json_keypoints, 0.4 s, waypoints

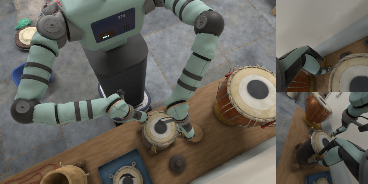R 442 -56 1007, 0 0 -100, 63 78 0, 5, tips 13 27 105, 13 51 106, 5 37 62. L 583 81 1008, -1 -5 -100, -93 -36 2, 9, tips 13 -24 104, 13 -54 105, 5 -36 62. Base. Camera 613 -148 1851, -33 15 -93, 44 90 0
{"right": {"points": [441.7, -55.9, 1127.1, 433.7, -65.4, 1007.1, 449.3, -46.1, 1007.1], "thumb": [12.7, 26.7, 104.6], "index": [13.3, 51.4, 105.5], "middle": [5.5, 36.9, 62.4]}, "left": {"points": [584.0, 86.6, 1127.6, 569.8, 75.6, 1008.0, 596.9, 85.9, 1007.4], "thumb": [12.5, -23.8, 104.5], "index": [13.3, -54.4, 105.2], "middle": [5.3, -36.5, 62.1]}, "base": [0.0, 0.0, 0.000]}

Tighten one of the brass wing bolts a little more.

{"right": {"points": [440.9, -55.3, 1126.2, 431.3, -62.5, 1006.1, 451.1, -48.2, 1006.2], "thumb": [12.8, 26.8, 104.6], "index": [13.2, 51.1, 105.7], "middle": [4.7, 36.9, 61.9]}, "left": {"points": [583.1, 81.8, 1126.8, 568.6, 79.3, 1006.8, 597.2, 82.2, 1006.8], "thumb": [12.8, -24.4, 104.7], "index": [13.2, -54.7, 105.2], "middle": [5.7, -36.6, 62.3]}, "base": [-0.1, 0.0, 0.000]}
